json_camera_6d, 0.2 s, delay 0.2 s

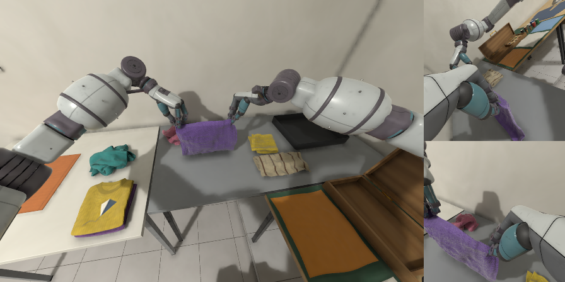R 95 -106 657, -39 71 59, -33 -70 63, 0, tips 21 48 154, 30 65 155, 6 60 153. L -149 -77 626, 16 75 64, -97 -1 26, 0, tips 19 -49 154, 29 -62 155, 4 -61 154. Base. Head -10 42. Camera 1414, 0 -74 -67
{"right": {"position": [0.095, -0.106, 0.657], "rotation": [-0.862, -0.051, -0.504, -0.327, -0.704, 0.631], "gripper": 0.000, "thumb": [0.021, 0.048, 0.154], "index": [0.030, 0.065, 0.155], "middle": [0.006, 0.060, 0.153]}, "left": {"position": [-0.149, -0.077, 0.626], "rotation": [-0.200, 0.663, -0.721, -0.966, -0.010, 0.259], "gripper": 0.000, "thumb": [0.019, -0.049, 0.154], "index": [0.029, -0.062, 0.155], "middle": [0.004, -0.061, 0.154]}, "base": [0.000, 0.000, 0.000], "head": [-0.175, 0.734]}

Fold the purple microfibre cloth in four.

{"right": {"position": [0.100, -0.063, 0.647], "rotation": [-0.855, -0.042, -0.517, -0.337, -0.712, 0.616], "gripper": 0.000, "thumb": [0.026, 0.085, 0.136], "index": [0.028, 0.038, 0.143], "middle": [0.007, 0.050, 0.147]}, "left": {"position": [-0.143, -0.034, 0.616], "rotation": [-0.209, 0.656, -0.725, -0.964, -0.013, 0.266], "gripper": 0.000, "thumb": [0.026, -0.086, 0.137], "index": [0.028, -0.038, 0.143], "middle": [0.007, -0.051, 0.148]}, "base": [0.000, 0.000, 0.000], "head": [-0.176, 0.735]}
